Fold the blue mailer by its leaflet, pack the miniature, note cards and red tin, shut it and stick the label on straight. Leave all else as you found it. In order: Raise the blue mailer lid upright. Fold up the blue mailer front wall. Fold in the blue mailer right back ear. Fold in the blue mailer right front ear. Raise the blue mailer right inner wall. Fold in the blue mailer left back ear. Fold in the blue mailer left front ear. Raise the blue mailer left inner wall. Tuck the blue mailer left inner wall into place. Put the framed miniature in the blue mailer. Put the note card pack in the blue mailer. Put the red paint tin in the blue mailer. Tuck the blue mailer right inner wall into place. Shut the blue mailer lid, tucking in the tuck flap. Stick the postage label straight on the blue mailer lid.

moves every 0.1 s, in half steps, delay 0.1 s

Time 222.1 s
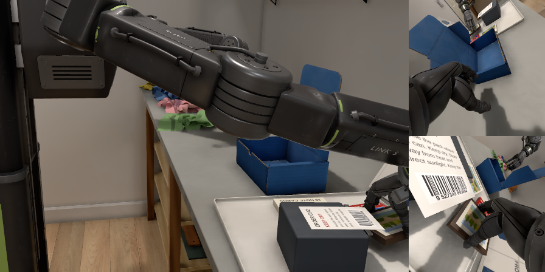C516 R585581416526596510462500592081t510502606i519597601m503596604r488602598l474594581e513521382 L533569539500600500440500580060t513497604i518424605m503424605r489424602l477422591e455517593

R473408517500524500500m500490502e469444435
R454456532500548500500e449470423
R441490546503564501500
R436498550503568501500
R437500552503568501500
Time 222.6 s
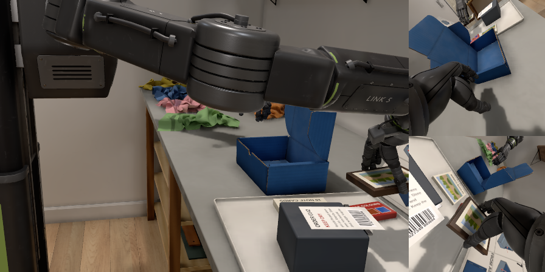C516 R578567421528596501490502599081t510502606i519597601m503595604r488602598l473594581e503513366 L533569539500600500440500580060t513497604i518424605m503424605r489424602l477422591e455517593

R437502552503568501500
R438502554504568498500
R438500554504568498500
R438498554502568499500
R440498553503568501500
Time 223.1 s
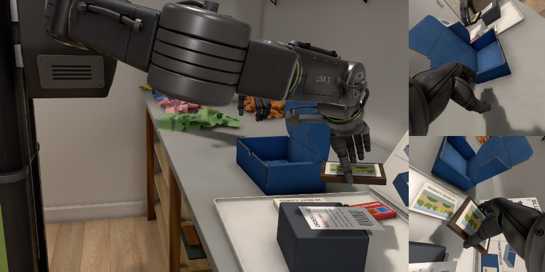C516 R564568432525596487542501591081t510502606i519597601m503595604r488602598l473594581e497511361 L533569539500600500440500580060t513497604i518424605m503424605r489424602l477422591e456517593

R443498551502570499500
R445498550502570499500
R448498546502566499500e545522551
R452498542502560499500e548518556
R464498531501544497500e540508544
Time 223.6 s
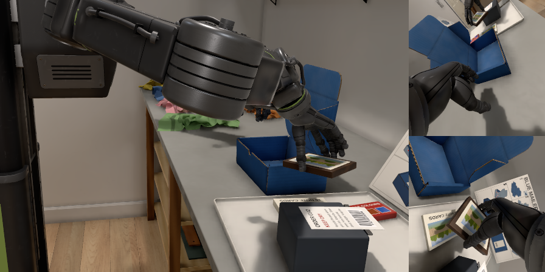C516 R551568443515596478582500558081t510502606i519597601m503595604r488602598l474594581e504516368 L533569539500600500440500580060t513497604i518424605m503424605r489424602l477422591e456517593

R478500519499526498500e528502530
R490500507
hold
R497498499
hold
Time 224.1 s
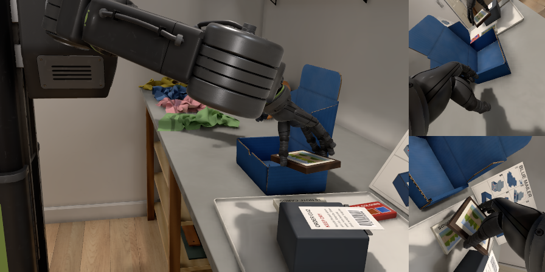C516 R548568446513596475590500544081t510502606i519597601m503595604r488602598l474594581e508516372 L533569539500600500440500580060t513497604i518424605m503424605r489424602l477422591e456517593

hold
R497498499500502500500
R496500505
R485502540501510502500e543460547
R475506575501518502500e580406602
R469506598500526500500e596364657 Le502500499
